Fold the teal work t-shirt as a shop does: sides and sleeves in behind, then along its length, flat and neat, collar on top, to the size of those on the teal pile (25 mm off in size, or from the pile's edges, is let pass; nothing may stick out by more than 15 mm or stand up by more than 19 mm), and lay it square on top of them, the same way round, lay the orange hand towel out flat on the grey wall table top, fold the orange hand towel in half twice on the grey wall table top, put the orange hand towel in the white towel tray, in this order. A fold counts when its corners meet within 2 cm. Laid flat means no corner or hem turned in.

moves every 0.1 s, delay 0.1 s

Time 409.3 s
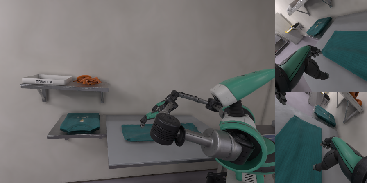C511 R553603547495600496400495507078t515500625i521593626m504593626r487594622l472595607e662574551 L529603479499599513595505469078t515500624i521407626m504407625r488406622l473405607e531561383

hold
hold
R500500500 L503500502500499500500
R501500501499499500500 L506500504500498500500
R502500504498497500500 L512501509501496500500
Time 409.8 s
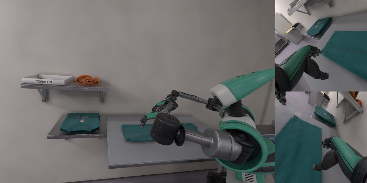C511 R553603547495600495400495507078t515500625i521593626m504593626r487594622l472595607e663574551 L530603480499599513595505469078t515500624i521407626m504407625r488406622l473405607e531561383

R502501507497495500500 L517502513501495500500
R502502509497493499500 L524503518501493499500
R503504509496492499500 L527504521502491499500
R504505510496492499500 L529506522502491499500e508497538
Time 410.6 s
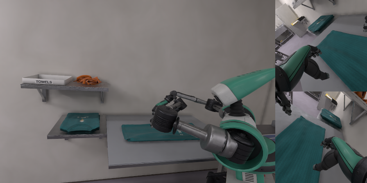C511 R556606553498599486401497490078t515500625i521593626m504593626r487594622l472595607e661576551 L547607494497599517599505489078t515500624i521407626m504407625r488406622l473405607e535560408

R503511506498494500500 L523512519501492499500e515506533
R503511504498495500500 L522512518501492499500e515507530
R504513503498496499500 L521514516501493499500e516508529
R504513503499497499500 L519513516501493499500e516508526
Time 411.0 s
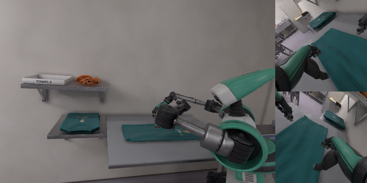C511 R557611555500598482402496482078t515500625i521593626m504593626r487594622l472595607e660578551 L556612502496598518600504501078t515500624i521407626m504407625r488406622l473405607e540562421

R503513502500497500500 L517514515500493500500e516508524
R503515501500498500500 L516516515500494500500e517508523
R503518500500498500500 L515518514501494500500
R503520500 L514520513501494500500
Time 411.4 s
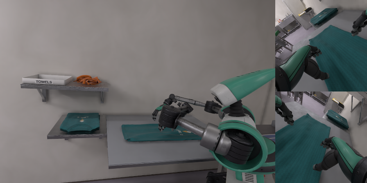C511 R558617556501598481402497478078t515500625i521593626m504593626r487594622l472595607e660580551 L562618509495598518599503510078t515500624i521407626m504407625r488406622l473405607e546566431

R503522499500499500500 L512521511500495500500
R503519499500499500500 L509519509500496500500
R502516499 L507516507500497500500e509514509
R501511499 L505511505e506515506
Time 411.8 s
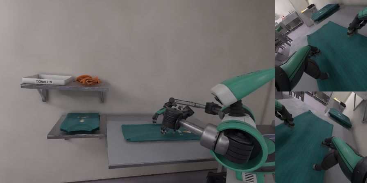C511 R559625556502598481403497476078t515500625i521593626m504593626r487594622l472595607e661582551 L567626514493598518598503518078t515500624i521407626m504407625r488406622l473405607e552570438

R500507499 L503506503501499500500e503513503
R500503499
Rt500502500m500499500r500495500l500498501 L500501500
Rt500507501i500498500m500498500r500494500l500495502
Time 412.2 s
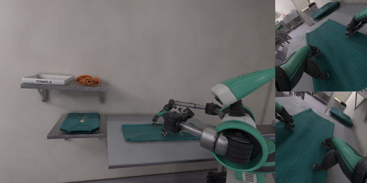C511 R559628556502598481403497476078t515500625i521593626m504593626r487594622l472595607e661583551 L568629515493598518598503520078t515500624i521407626m504407625r488406622l473405607e554575440

Rt500508500i500497500
Rm500498499
Rt500502500m500498500r500498500l500498501
Ri500498500m500497500r500496500l500496500
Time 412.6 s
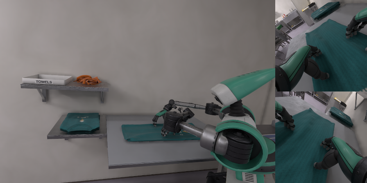C511 R559628556502598481403497476067t515508625i521590626m504590625r487588622l472590609e661583551 L568630515493598518598503520078t515500624i521407626m504407625r488406622l473405607e554575440

Rt500499500r500496500
Rt500499500
R499499499t500498500
Ri500501500
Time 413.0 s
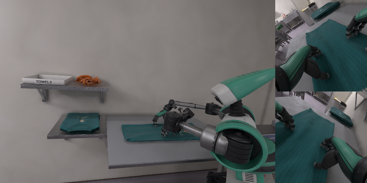C511 R559628556502598481403497476066t515507625i521588626m504588625r487584622l472586609e661583551 L568630515493598518598503520078t515500624i521407626m504407625r488406622l473405607e554575440

hold
Rt500498500
hold
Rt500499499
R501500500501500500500t500499499 L500499500499499500500
R502500500502499500500 L500499502497498499500
R503500500502499500500r500499500l500499500 L500500504497498499500
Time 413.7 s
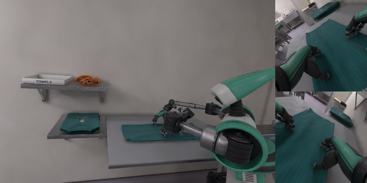C511 R559628555502598482403497476069t515505625i521589626m504588625r487584622l472586609e661583551 L568630515493598518598503520078t515500624i521407626m504407625r488406622l473405607e554575440

R503501500 L500501505498499499500
R502502500 L499502504
R501502500t500501500 L499502502
hold
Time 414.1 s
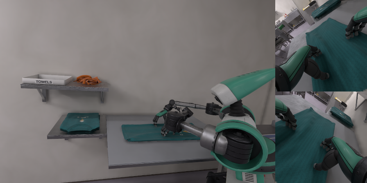C511 R560629556502599483403498475070t515504624i521589626m504588625r487584622l472585609e662583551 L568630517494599514598503522078t515500624i521407626m504407625r488406622l473405607e556576442

hold
hold
R500501500i500499500 L500501500
R500503499r500499500 L500502500
R500504499m500499500 L500503500
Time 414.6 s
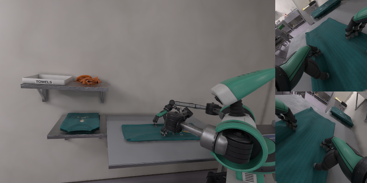C511 R560629556502599483403498475069t515504624i521589626m504588625r487584622l472585609e662583551 L568631517494599515598503522078t515500624i521407626m504407625r488406622l473405607e556576442

R501504499 L500503500
R501504499 L500504500m501499500
R501504499l500499500 L500504501
L500504501
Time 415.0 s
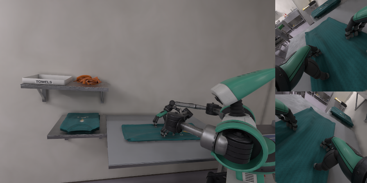C511 R560630555501599484403497475069t515504624i521588626m504588625r487583622l472585609e663584551 L568632517494599515598503522078t515500624i521407626m504407625r488406622l473405607e556577442

hold
R500504500 Lm500500501
R500505500
hold
R500504500500500499500
Lt501499500
L500504501
R501505500
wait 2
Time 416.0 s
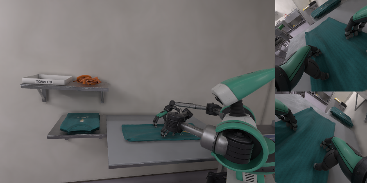C511 R560630555501599484403497475069t515504624i521588626m504588625r487583622l472584609e663584551 L568632517493599515598503522078t515500624i521407626m504406625r488406622l473405607e557577442

Lm499500501
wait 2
R500504500t501505500i500498499m500498500 Lt500498500r500505500l500504502
R500504500500500500500t501510500i500495500m500497500 Lt500490501i500504500m500502500r500506500l500505502
Rt501520499i500490500m500494500r500499500 L499503500500500500500t501479500i500510501m500506500
R501505500t501528497i500486499m500490499r500497500l500498500 Lt502467497i499516500m500510499
Rt501528495i500485498m500488499r500495500l500495500 Lt502466494i499517499m500512499r500503500l500503501
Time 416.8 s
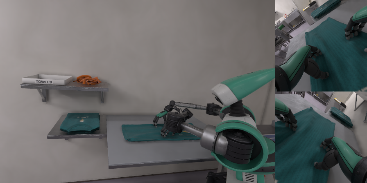C511 R560630555500599484403496476058t516512624i521583626m504586625r487582622l472584609e663584551 L568632517493599515598504522070t515494625i521411626m504407625r488411622l472409609e557577442

Rt501516496i500489498m500488499r500492500l500491500 L500504501t501473493i500517497m500514499r500507500l500508500
Rt500505499i500495499m500492500l500494500 Lt500487496i500513497m500515499r500512500l500513500
Rt499492503i500502501m500498501r500498500l500499500 L501503501t499501501i500507499m500512500r500515500l500514499
Rt499482504i500508502m500503502r500503500l500504500 Lt499507503i500502500r500512500l500511500
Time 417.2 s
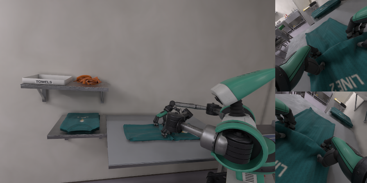C511 R560630555500599484403496475021t517536620i521569624m504574624r487575621l472576609e663584551 L567632517493599515597504522019t517460619i521431624m504421624r488419622l473419610e557577442

Rt499481503i500510501m500505501r500505500l501505500 Lt499508503i500500501m500505501r500509500l500508500
Rt499483501m500505501 L501504500t499507503r500506500l500505500
Rt499486501i500503500m500505501r500504500 Lt499506502i500499501l500503500
Rt499489500 Lr500503500l500503500
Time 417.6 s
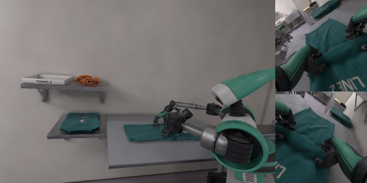C511 R560630555500599484403496476043t516520624i521578625m504577624r488578621l473581609e663584551 L568632517492599515598504522021t516467622i521433624m504429624r488432622l473430609e557577442

Rt499491500m500504501 Lt500504501m500501501r500503500
Rt499501500m500501501r500496500l500496500 Lt500504501i500499500m500500501r500501500l500501500
Rt500511500i500496500m500499501r500494500l500494500 L501504501t499508501i500495500m500496501r499495500l500494500
Rt501521498i500492499m500496500 Lt499513501i500491500m500492501r500489500l500488500
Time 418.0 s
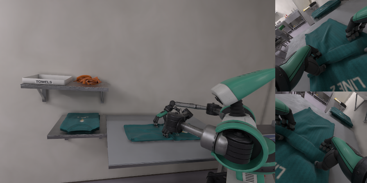C511 R560630555500599484403496476052t515512624i521578625m504578625r488579621l473580609e663584551 L567632517492599515598504522024t516470623i521432625m504431624r488434622l473433609e557577442

Rt502528495i500488498m500494499 Lt499513501i500491501m500491501r500489500l500488500
R500504500t501520495i500490498m500493499r500496500l500497500 Lt499513500m500492501r500489500l500492500
Rt500507499i500495500r500494500l500495500 Lt499511500m500493501r500492500
R501504500t499496502m500496501r500494501l500494500 L500504500t499509501
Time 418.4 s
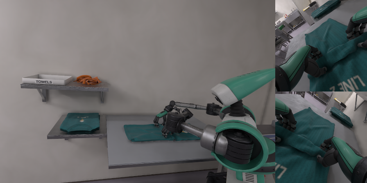C511 R560630555500599484403496475019t517537620i521567624m504574624r488573621l473575609e663584551 L568632517493599515598504522042t515480624i521422626m504424624r488423621l472421609e557577442

Rt499493503i500501501r500495501l500495500 Lt500507501m500495502r500496500
R501505501t499494502m500498501r500496500l500496500
Rt499495502m500498501r500496500l500497500 Lm499497502r499499500
Rt500496501r500498500l500499500 L500504501t500496500i500503500m500503501r500504500l500503500
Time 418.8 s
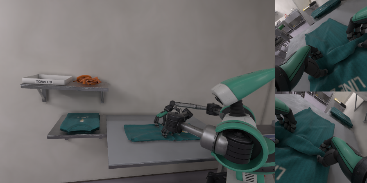C511 R560630555500599484403496475021t516532623i521567624m504570624r488567622l473568609e663584551 L568632517493599515598504522051t515487625i521422626m504420625r488418621l472420609e557577442

R501505501t500494501i500503501m500501501r500502500l500503500 Lt500490499i500506499m500502500r500509500l500505500
Rt500491501i500505501m500504501r500507500l500507500 Lt501479497i500511498m500504499
Rt499490501i500506501r500508500l500508500 Lt502473494i500514497m500507498r500507500l500504500
Rt499491501i500504500m499505501r500508500 Lt501482496i500510498m500507499r500506500l500505500
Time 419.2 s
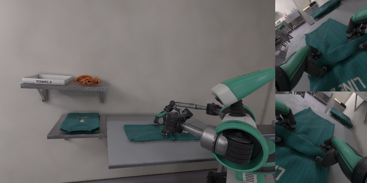C511 R560630555500599484403496475028t516527624i521570625m505570625r488569621l473572609e663584551 L568632517493599515598504522032t516474623i521430624m504424624r488425621l472424609e557577442

Rt499491501 Lt500495499i500504499r500507500l500506500
Rm499504501r499504500 Lt499504502i500501501m500504501r500506500l500506500
Rt499493501m500504501 L501504500t499506502i500500501r500505500l500505500
Lt499506502i500499501r500504500
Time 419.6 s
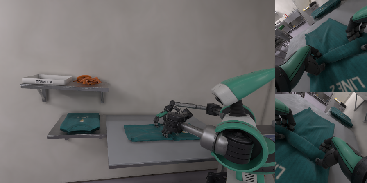C511 R560630555500599484403496476037t515521624i521573625m504572625r487575621l473575609e663584551 L568632517493599515598504522018t516465622i521435624m504430624r488433621l472431609e557577442

R501505500 L501504501t499505501r500504500l500503500
Rt500501500m500501501r500495500l500496500 Lt499504501m499500501r500502500l500501500
R501505501t500509498i500496499m500499500r500493500l500495500 Lt499506502i500497501m499499502r500497500l500497500
Rt501517497i500492499m500496500 Lt499508502i500494501m500497502r500493500l500493500
Rt501521495i500490498m500495499 Lt499508501i500493500r500492500l500492500
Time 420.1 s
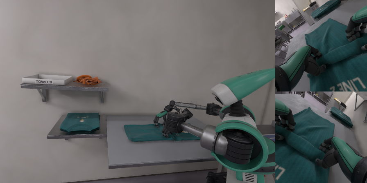C511 R560630555500599484403496476037t515521624i521572625m504573625r487572621l473572609e663584551 L568632517492599515598504522023t516470623i521434625m504431624r488435621l472433610e557577442

R500504500m500495499r500497500l500498500 Lt499508501i500495500m500496501r500493500
Rt500506499m500496500r500496500l500496500 Lt499508500r500495501
R501504500t500497502i500499501m500498501r500496500l500496500 Lm500496501
Rt499494502i500500501r500496501l500496500 L500504500t500507501m500496502
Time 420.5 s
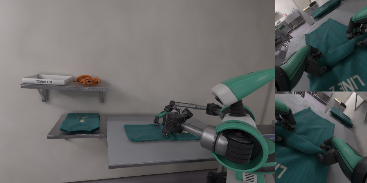C511 R560630555500599484403496475012t516539621i521564623m504568624r487567621l472569609e663584551 L568632517493599515598504522032t515476624i521428625m504429624r488427621l472426610e557577442

R501505501i500501501m500499501r500497501l500497500
Rt500496502r500496500l500497500 Lr499498500
Rt500497501r500498500l500499500 Lt499500500m500498501r500504500l500504500
Rt500495502i500502501r500501500l500502500 Lt500489498i500505499m500502500r500507500l500505500
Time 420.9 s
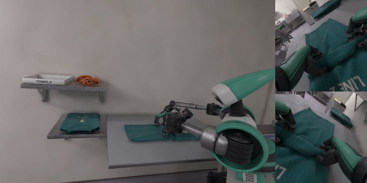C511 R560630555500599484403496475017t516534623i521564625m504566624r487563622l472564609e663584551 L568632517493599515598504522038t515480625i521428625m504428625r487426622l472426610e557577442

Rt499493501i500503501m500502501r500504500l500505500 Lt501479495i500510498m500504499
Rt499493501r500505500l500506500 Lt502473492i500513497m500506498
R501506500t499496501i500499500m500499501r500502500l500501500 Lt502474490i500514496m500508498r500503500l500503500
Rt500499501i500499500m500501501r500499500l500497500 Lt502483493m500507499r500504500l500504500
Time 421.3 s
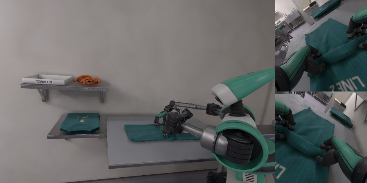C511 R560630555500599484403496475022t515530624i521566625m504567624r487566621l472569609e663584551 L568632517493599515598504522012t516461620i521437623m504432623r488432622l472430610e557577442

R501505500t500504499i500497499r500496500l500495500 Lt501489496i500508498r500504500
Rt500509498i500495499m500499500l500496500 L500504501t500493498i500507499m500504500r500504500l501504500
Rt501514496i500493498m500497499r500497500l500497500 Lt501489497i499510498m500505500r500504500
Rt502519493i499490497m500495499 Lt501490497r500504500l500503500
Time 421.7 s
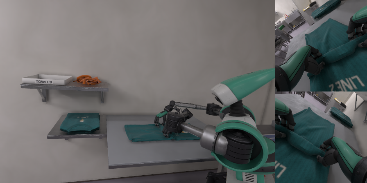C511 R560630555500599484403496475015t515535623i521563625m504566624r487563621l472564609e663584551 L567632517493599514598504522007t517459620i521438624m504437623r488436622l472435610e557577442

Rt503524489i499487495m500494498r500498500 Lt502482493i499513496m500507499r500504500l500503500
Rt503522489i499487495m500494498l500499500 Lt502482492i500514496r500504500l500503500
R501505501t503521490i500486495m500494498 Lt502480491i500515495m500507498
Rr500498501l500499500 Lt502479490i500516494m500508498r500503500l500502500
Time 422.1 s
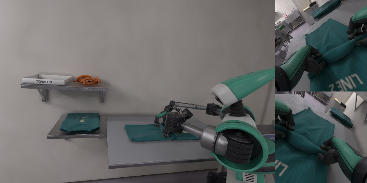C511 R560631555500599484403496475005t515542621i521561624m504563623r487561621l472563609e663584551 L567632517493599515598504522005t517459621i521439625m504439624r488440622l473439610e557577442

Rt503521490m500494499l500498500 L501504501i499516494r500503500
Rt503522490i499485495r500497500 Lt502478490i499517494m500508498r500503500l500502500
Rr501496499 Lt502478489m500509497r500503500
Rt503522489i499484495m500493498r501496499l501499500
Rt503523489i499483494l501498500 Lt502477489i500518493r500503499l500501500
R501506500m500493498
Rt503524488r500497499 Ll500501500
Ri498483494m500492498l500499500 Li499519493m501509497r500502500
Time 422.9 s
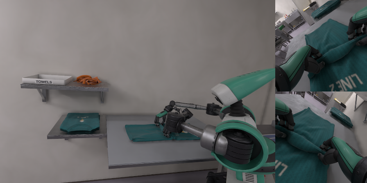C511 R560630555500599484403496475004t516542622i522560625m504561624r488559621l473559609e663584551 L568632517493599515598504522004t517458621i521438625m504440624r488443622l472442610e557577442

Ll500501500
hold
Rt504525487i500482493l500499500 Lt502476488r500502500
Lm500509497l500501500
hold
Lr500502499
Li498519493
Lm500509497
Rm501492497
Lt502475488m501510497r500502500
Li499520492l500501500
hold
Lt502474487m500510496
Lr500502499
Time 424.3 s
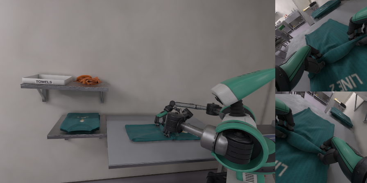C511 R560630555500599484403496475004t515542622i521560625m504560624r488558621l473558609e663584551 L568632517493599515598504522004t518459622i522439626m504441625r487445622l472445610e557577442

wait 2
R501503501498501497500 L501503500500502498500
R501500501498503496500 L500501500501503498500
R500496501499503496500 L500497500501503497500
R500492501500501495500 L500492500501502495500
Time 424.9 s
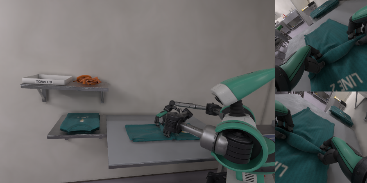C511 R560630555502598483403498478004t515542622i521560625m505560624r488558621l473558609e663584551 L568632517494599516598503519004t518459622i522439626m504441625r487446622l472445610e556577441

R499486500501499494500 L499487500501501494500
R498481499501498493500r500498499 L498482499502501493500l500501500
R498478500501499493500 L498480499501501493500
R498478500501499493500i499482493 L499478499501501493500i498520492e494486494
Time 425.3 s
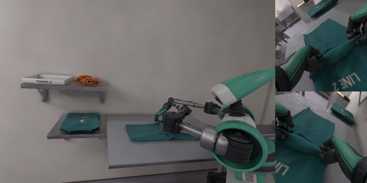C511 R560624555511598484403507477004t515542622i521560625m505560624r488557621l473558609e659582551 L568626517503598518598494517004t518459622i522439626m504442625r487446622l472445610e553576439

R499478500502499494500l500499500 L499478500501501494500e495478494
R499477500502498494500t504526487 L499477500501501494500e496475494
R499476500501499494500 L499477500501501494500r501502500e496478493
R498475500501499494500 L498475500501501494500m501510496e497482494
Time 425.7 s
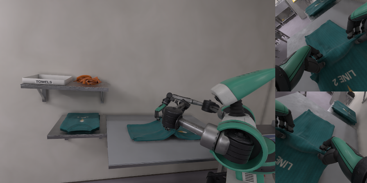C511 R560615556519597486404515476004t516541622i521559625m505560624r488557620l473557609e654578550 L568617517512597519598485516004t518459623i522440626m504442625r487446622l472446610e551568436

R498475499501499494500 L498475499501501494500t502472486e497482493
R499474500502498494500 L499474499501501494500e498481493
R499474500501499494500t503527487 L499474500501501494500e500476492
R499474500501499494500 L499474500500501494500i498520492e502479495
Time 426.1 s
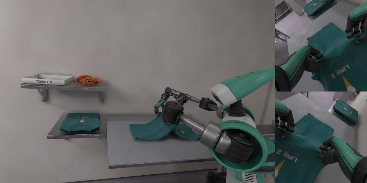C511 R560605556527596489406523474004t516542622i521559625m505560624r488557620l473557609e648573549 L567607517520596521596477514004t518460623i522440626m505442625r488447622l472446610e550560433

R498474499501499495500 L499474500500501495500e502482495
R498474499501499496500i498481493m500491497 L499474499500501496500i497520492e502484495
R499473500501499497500l500499500 L499473500501501497500l500501500
R500473500501499497500t504527486 L499473500501501497500e505482496
